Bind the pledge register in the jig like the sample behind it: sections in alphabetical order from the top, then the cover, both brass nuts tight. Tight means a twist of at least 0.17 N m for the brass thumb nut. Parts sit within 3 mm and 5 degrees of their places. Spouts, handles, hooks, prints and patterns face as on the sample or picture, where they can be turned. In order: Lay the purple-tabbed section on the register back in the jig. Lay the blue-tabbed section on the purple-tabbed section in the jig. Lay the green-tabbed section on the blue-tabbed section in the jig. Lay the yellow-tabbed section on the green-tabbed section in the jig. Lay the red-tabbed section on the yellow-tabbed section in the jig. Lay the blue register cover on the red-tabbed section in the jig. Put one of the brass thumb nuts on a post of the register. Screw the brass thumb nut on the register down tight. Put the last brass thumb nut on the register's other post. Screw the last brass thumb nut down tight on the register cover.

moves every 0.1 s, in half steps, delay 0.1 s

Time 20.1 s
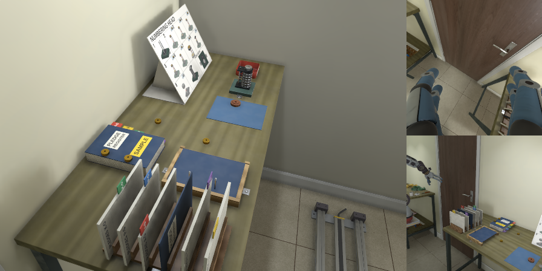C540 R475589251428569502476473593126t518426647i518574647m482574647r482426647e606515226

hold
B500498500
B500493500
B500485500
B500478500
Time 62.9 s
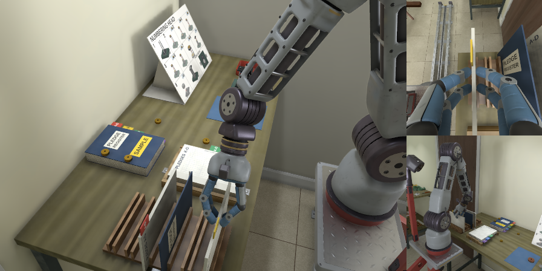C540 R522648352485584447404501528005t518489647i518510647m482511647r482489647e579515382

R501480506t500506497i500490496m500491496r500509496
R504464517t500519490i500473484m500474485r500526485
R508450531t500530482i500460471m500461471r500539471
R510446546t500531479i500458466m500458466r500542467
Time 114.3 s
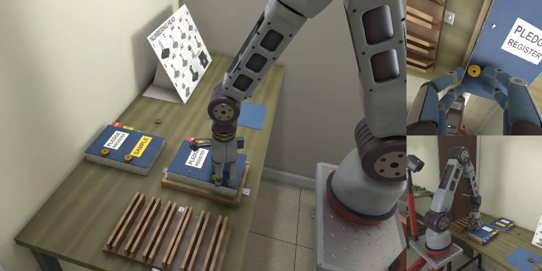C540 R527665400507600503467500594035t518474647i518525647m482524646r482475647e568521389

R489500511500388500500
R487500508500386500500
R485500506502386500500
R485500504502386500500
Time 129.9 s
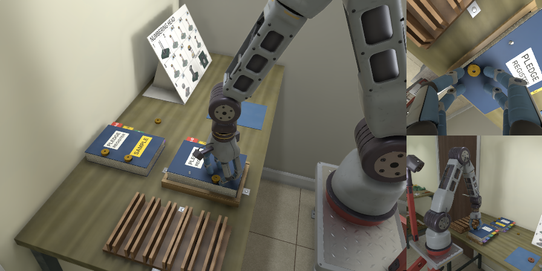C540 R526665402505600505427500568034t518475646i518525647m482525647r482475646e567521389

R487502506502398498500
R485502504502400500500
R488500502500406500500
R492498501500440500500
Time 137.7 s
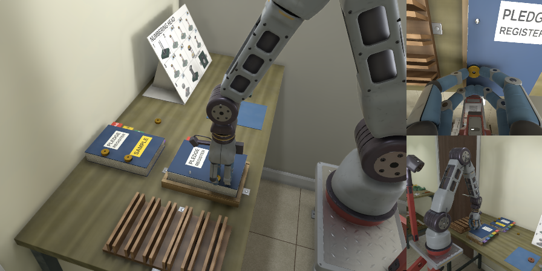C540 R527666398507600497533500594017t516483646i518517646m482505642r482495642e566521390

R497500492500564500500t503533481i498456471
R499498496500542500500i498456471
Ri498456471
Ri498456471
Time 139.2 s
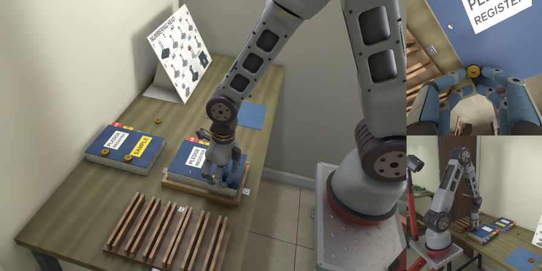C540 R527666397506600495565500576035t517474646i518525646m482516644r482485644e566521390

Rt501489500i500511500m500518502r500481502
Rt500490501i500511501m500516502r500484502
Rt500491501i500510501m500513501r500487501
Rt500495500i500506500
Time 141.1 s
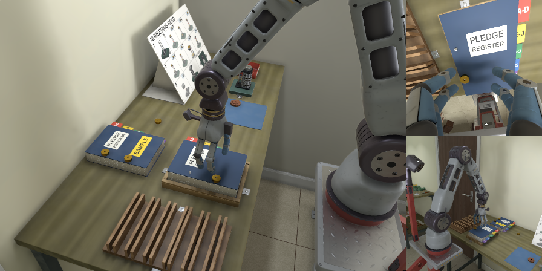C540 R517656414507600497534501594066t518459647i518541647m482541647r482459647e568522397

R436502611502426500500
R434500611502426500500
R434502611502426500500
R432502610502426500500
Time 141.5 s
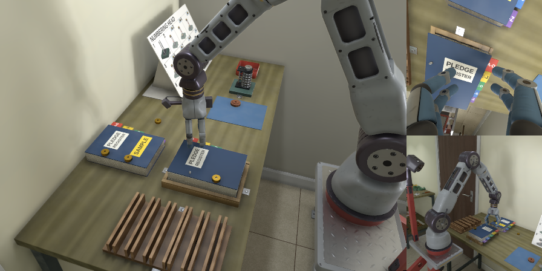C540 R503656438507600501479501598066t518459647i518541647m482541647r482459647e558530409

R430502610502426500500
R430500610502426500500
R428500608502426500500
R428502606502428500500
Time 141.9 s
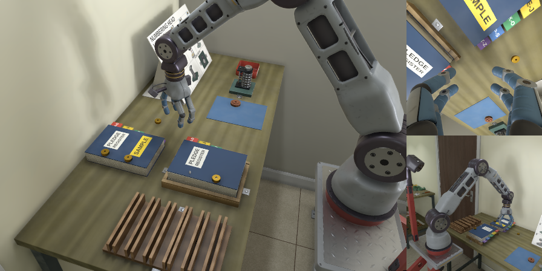C540 R488656463506600505431500572066t518459647i518541647m482541647r482459647e549542421

R434510597502432500500
R441518585502438500500
R454536563500458500500
R469552542500478502500
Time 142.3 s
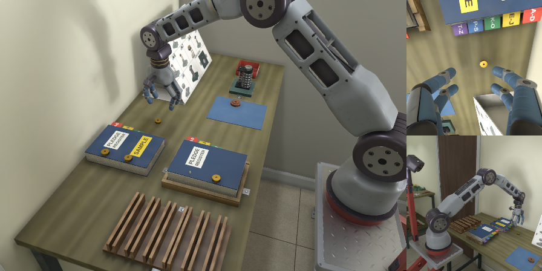C540 R475659483503600507405501532066t518459647i518541647m482541647r482459647e541559431

R483566522
R495572507
R500568500502500500500
R500552500
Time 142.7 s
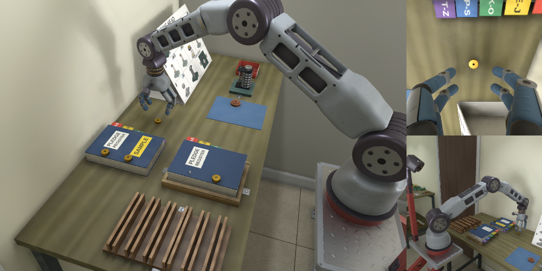C540 R472673487502600507403500526066t518459647i518541647m482541647r482459647e538568435

R500530498
hold
hold
hold
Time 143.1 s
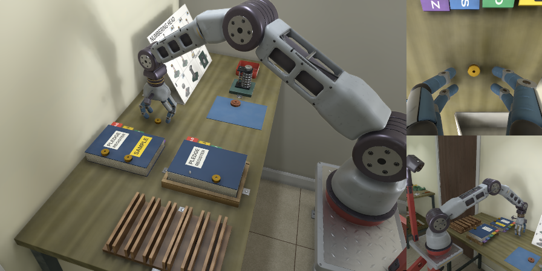C540 R472679487502600507403500526066t518459647i518541647m482541647r482459647e537570435

R501510504t500502500i500498500m500498500r500502500
R503518508t500505500i500495500m500495500r500505500
R501516506t500508500i500491500m500491500r500509500
R500508502t500510500i500489500m500489500r500511500
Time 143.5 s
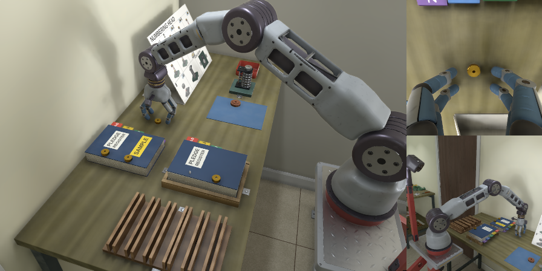C540 R472681488502600507403500526057t518464647i518537647m482536647r482464647e536572436

Rt500511500i500489500m500489500r500511500
Rt500511500i500488500m500489500r500511500
Rt500511500i500488500m500489500r500511500
R500500500t500511500i500488500m500488500r500512500
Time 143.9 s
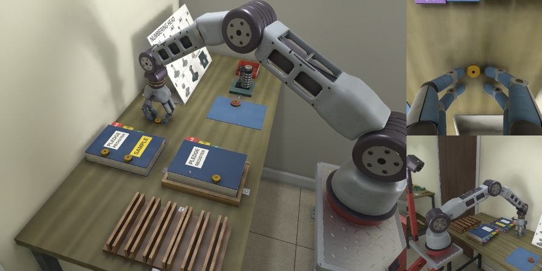C540 R472681488502600507403500526030t518477647i518524647m482523647r482477647e536572436

Rt500506500i500489500m500494500r500505500
Ri500495500m500494500r500505500
Rt500504498i500495498m500496498r500504498
Rt500510496i500489495m500490496r500511496
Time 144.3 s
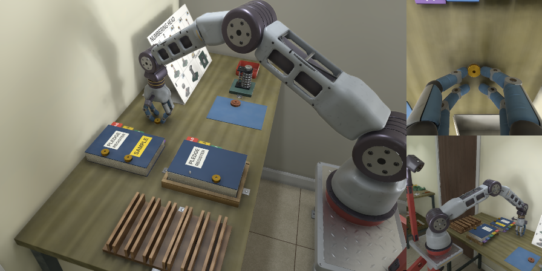C540 R472681488502600507403500526021t518482647i518519647m482514647r482485646e536572436

Rt500514494i500482492m500485493r500516493
R500498500t500514495i500481492m500486494
R500482500t500514495i500481492r500509496
R500462500500498500500
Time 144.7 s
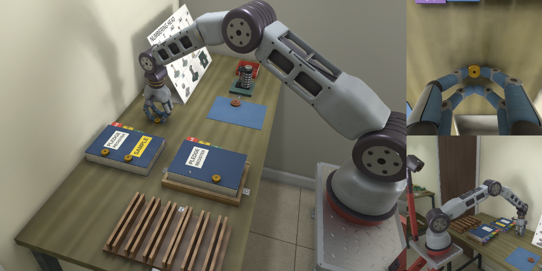C540 R472680488502600507403500526019t518483647i518518646m482506643r482494643e537571436

R498440500500488500500
R496426500500474500500
R497416492500450500500
R496418481500430500500
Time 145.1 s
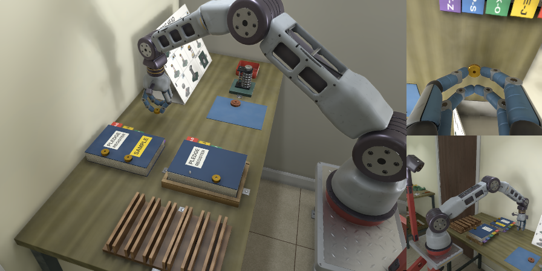C540 R471665488500600508400500505019t518483647i518518646m482506643r482494643e540562433

R503430460500418498500
R512450439500412498500
R523470414500410498500
R529486397498412500500
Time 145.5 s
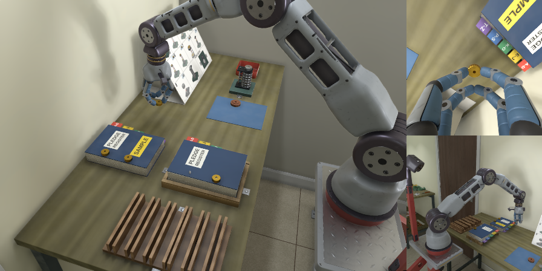C540 R474653475496600507417500444019t518483647i518518646m482506643r482494643e546548425

R534494387498412500500
R536496386500410498500
R539496384500410498500
R541496382498410498500
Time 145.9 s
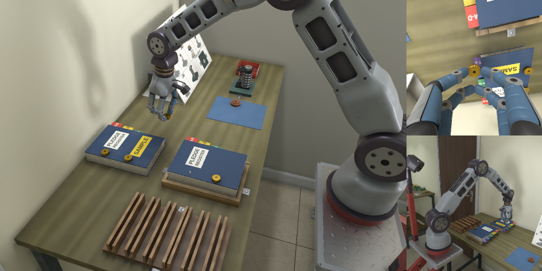C540 R481653449493600503471500404019t518483647i518518646m482506643r482494643e553535412

R543496380498412500500
R545496381500412500500
R547496383500410498500
R546498387498410498500
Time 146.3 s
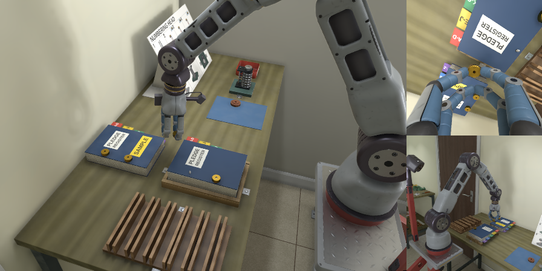C540 R491652423493600498537501407019t518483647i518518646m482506643r482494643e560527400

R545500399498414498500
R541500412500420500500
R531502431500436500500
R522502452498458500500
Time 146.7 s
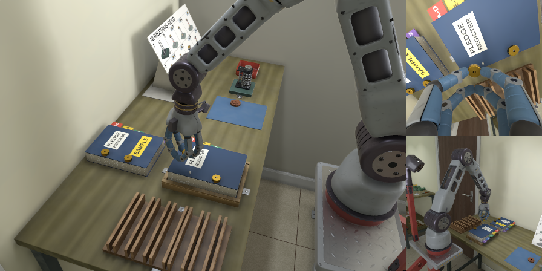C540 R500652403495600495582501443019t518483647i518518646m482506643r482494643e565522391

R513502475498480498500
hold
hold
R498500502500500500500
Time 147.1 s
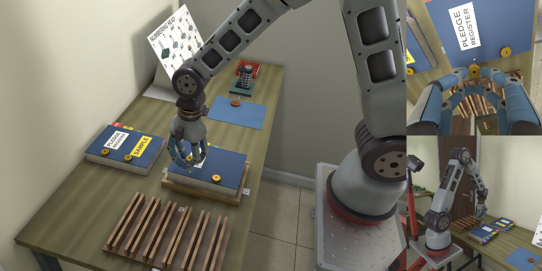C540 R501652400497600494587500450019t518483647i518518646m482506643r482494643e566522390

R500504502
R501520504
R503536504
R501542504
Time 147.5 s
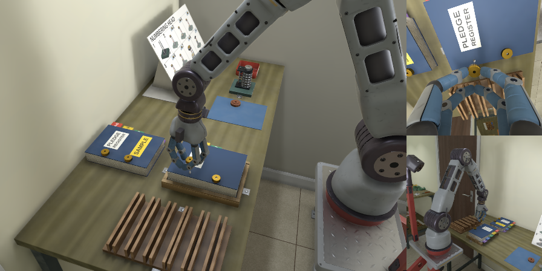C540 R501657401497600494587500450019t518483647i518518646m482506643r482494643e563523391

R502538502500500502500
R500530500
R500520500
R500512500
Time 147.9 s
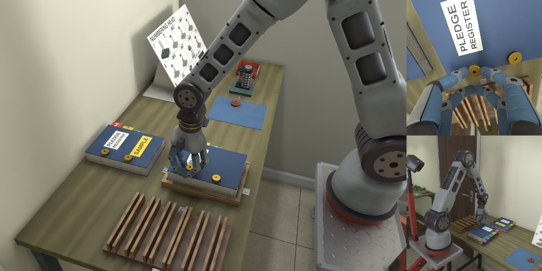C540 R501663401496600493587500450019t518483647i518518646m482506643r482494643e559526392

R500510500
R500510500
R500510500500504500500
R498506504500528500500
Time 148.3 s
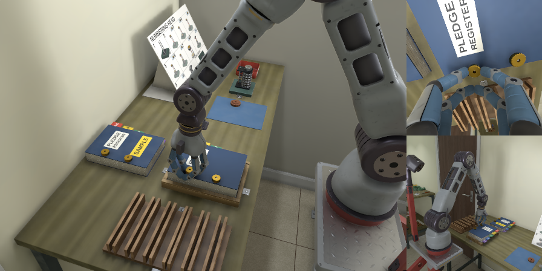C540 R502666401496600494586500449019t518483647i518518646m482506643r482494643e557527393

R493502505500558500500
R493500509500586500500
R492500513500602500500
R494502515498606502500
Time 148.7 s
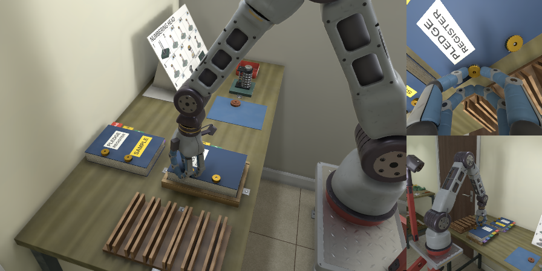C540 R500666403493600497544500410019t518483647i518518646m482506643r482494643e557527393

R498500514498606502500
R500500514500606500500
R504502515500606500500
R506500513500604500500
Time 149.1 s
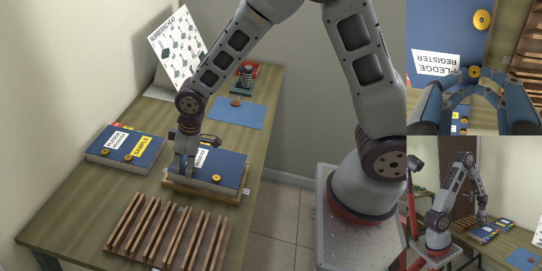C540 R500666407493600503467500406019t518483647i518518646m482506643r482494643e557527393

R509500511500604500500
R511502509500606500500
R513500508500608502500
R516500504500610502500
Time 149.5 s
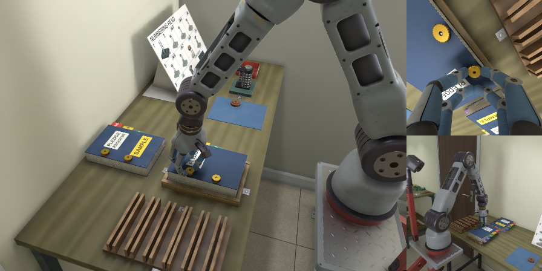C540 R502666409497600507409500458019t518483647i518518646m482506643r482494643e557527392

R516502500498614500500
R516502498498616500500
R517500496500616500500
R515500492500616500500
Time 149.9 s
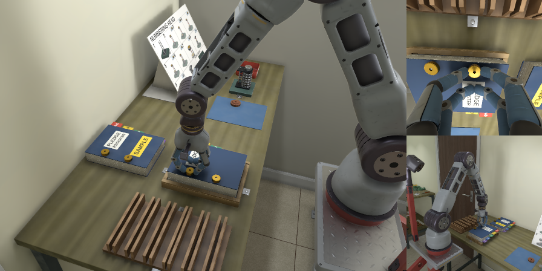C540 R506666409503600507409500541019t518484647i518518646m482506643r482494643e557527392

R512500487500616500500
R510500487500614502500
R506502485500614502500
R502500484500616500500
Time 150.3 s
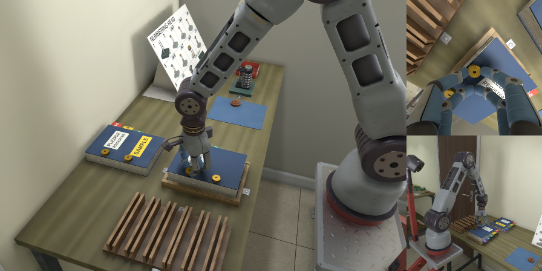C540 R508666406507600502473500596019t518484647i518518646m482506643r482494643e557527392

R498500484500616500500
R496500483500614500500
R494500485500614500500
R489500489500616502500
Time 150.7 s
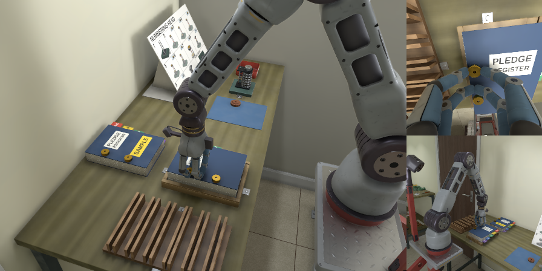C540 R507666402507600496556500583019t518484647i518518646m482506643r482494643e557527392

R487500490500616502500
R485500494498616500500
R484500498498614500500
R486500500500600500500
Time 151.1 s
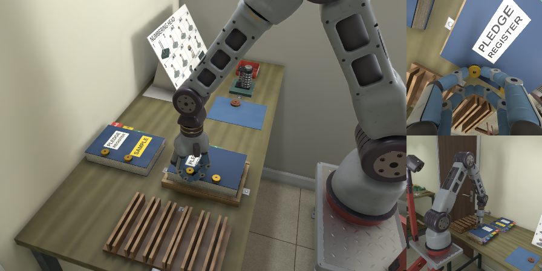C540 R504666400501600492599500511019t518484647i518518646m482506643r482494643e557527393

R492500499500558500500
R498500500
R502500500500502500500i499481493
hold
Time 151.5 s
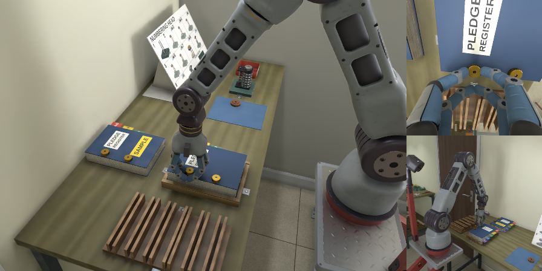C540 R503666401499600492599500485019t518483647i518518646m482506643r482494643e557527393

Rt500509497i499487496m500495498r500505498
R500500500500496500500t500502499i500497499m500499499r500501499
R502500500500492500500t500499500i500501500m500501500r500499500
R502500500500490500500
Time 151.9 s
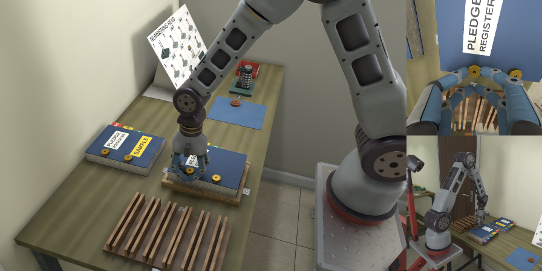C540 R503666400499600492599500488021t518482647i518519647m482507643r482493643e557527393

R504500500500482500500i500501500m500501500r500499500
R506498501500460500500t500500499m500501500r500499500
R510498501500436500500t500497500i500504500m500503500r500497500
R514496504502410500500t500493500i500507500m500512502r500488502
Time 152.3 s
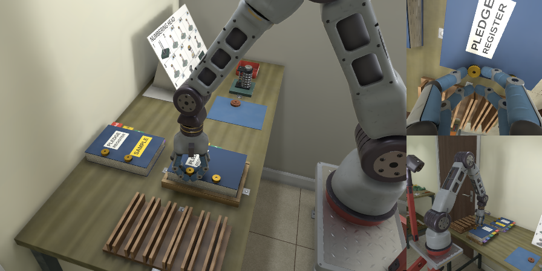C540 R505665401501600492598500518025t518480647i518521647m482508643r482491643e557527393

R515496506502394500500t500493500m500514503r500486503
R513498508500388498500t500496500m500513503r500488503
R509500511500386498500i500501500r500492502
R506500513500386500500t500501500i500499500m500504501
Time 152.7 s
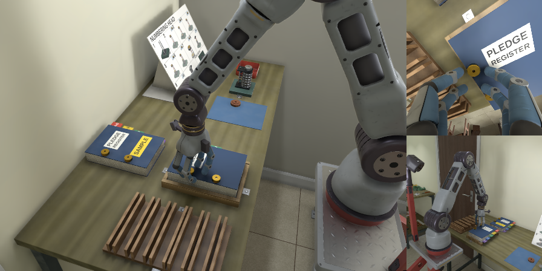C540 R508665403507600496554500584037t518474647i518527647m482523646r482477646e558527393

R506498515500388500500m500502500
R502500516500388500500
R498500516500386500500i500499500m500501500r500499500
R494500513500386498500
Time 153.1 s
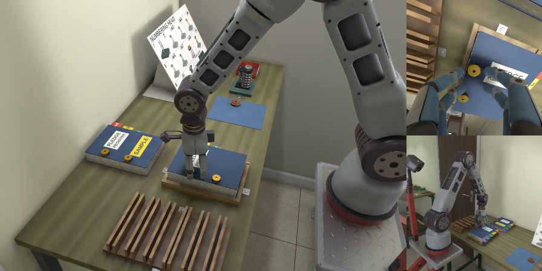C540 R508665406507600502472500596035t518475647i518526647m482525646r482475647e558527392

R492500513502388500500
R489500511502388500500
R487498508500386500500
R483500506500386500500
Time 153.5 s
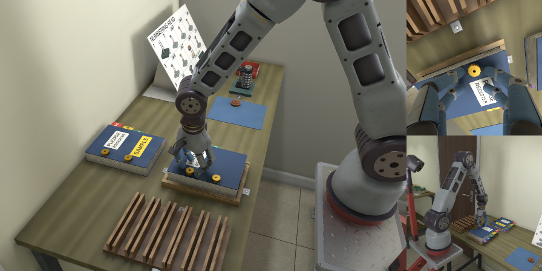C540 R506665409503600507409500542035t518475647i518526647m482525646r482475647e558527392

R483500504500388500500
R484500498502388498500
R484500496502388500500
R487500492500390500500
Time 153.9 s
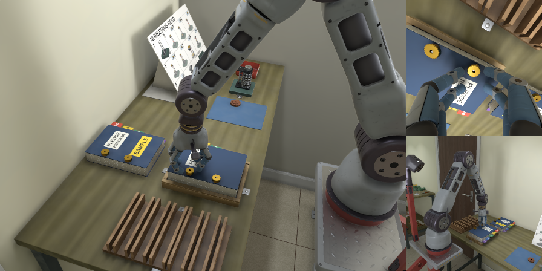C540 R502665409497600507409500459035t518475647i518526647m482525646r482475647e558527392

R489500491500392500500
R491500489500394500500
R493500489500396500500
R496502487502396498500
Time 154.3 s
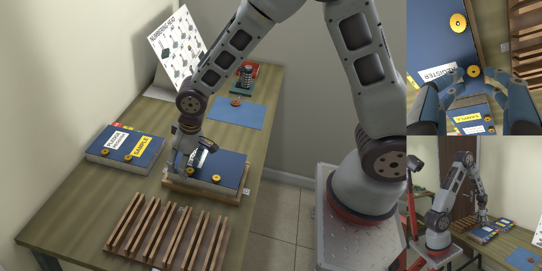C540 R500665406493600502465500406035t518475647i518525647m482525646r482475647e558526392

R498502486502396498500
R502502484500396500500
R506502487500394500500
R508502487500390500500
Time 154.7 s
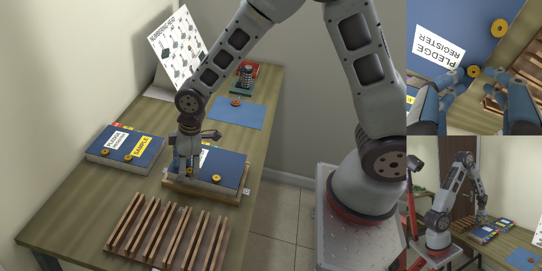C540 R500665403493600497542500409035t518475647i518525647m482525646r482475647e558527392

R509502489500388500500
R509500493500416500500
R504500497500462500500
hold
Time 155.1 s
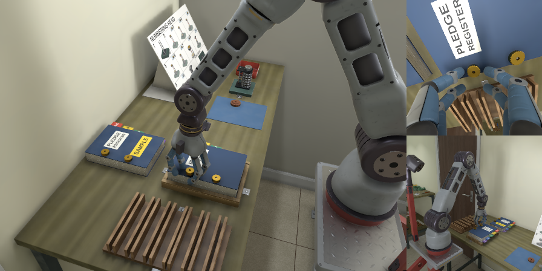C540 R502665401496600493585500448035t518475647i518525647m482525646r482475647e558527393

hold
R498500500500504498500t500503500i500498500m500498500r500502500
R498502500500508498500t500506500i500494500m500495500r500506500
R498502502500510500500t500509500i500491500m500491500r500509500
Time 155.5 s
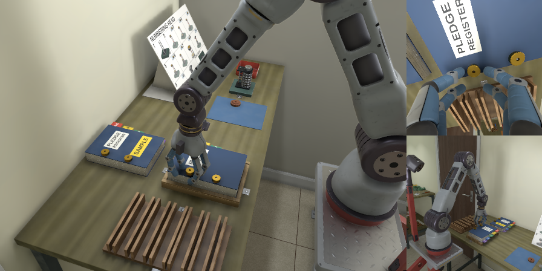C540 R502665401496600493584500446030t518478647i518523647m482523646r482477647e557527393

R500500502500510500500t500506500i500490500m500490500r500510500
R500500500500510500500t500501500i500495500m500495500r500505500
R498500500500512500500t500503499i500498499
R496500503500534500500t500509497i500491496m500494497r500507497
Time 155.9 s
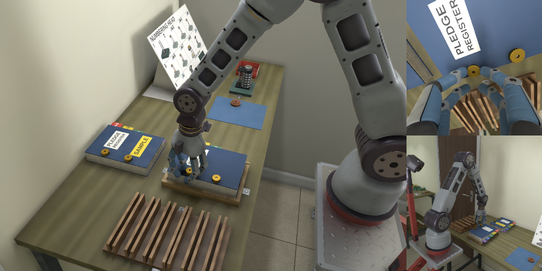C540 R501665401496600494579500439022t518481647i518518647m482515647r482485647e557527393

R493500507500560500500t500515494i500483493m500486493r500515493
R493500509500584500500t500518493i500477490m500481491r500519491
R495500511500600500500m500487494r500513494
R496500514500606500500
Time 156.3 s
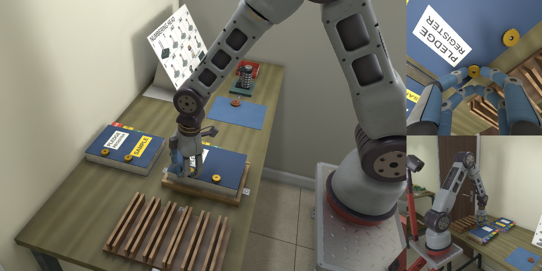C540 R500666404493600497532500405018t518483647i518517646m482506642r482495642e557527393

R498500514500606500500
R502500514500608500500
R504498515500608502500
R506498513500608502500
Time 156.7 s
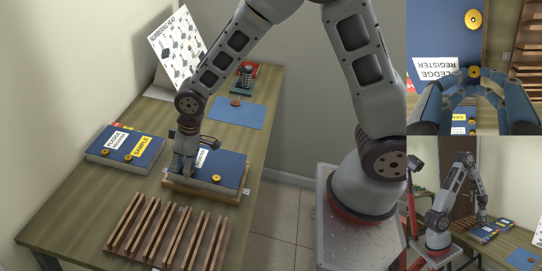C540 R500666407493600503454500411018t518483647i518517646m482506642r482495642e557527393

R509500509498608500500
R511500507498608500500
R513500506500612500500
R516498504500614500500
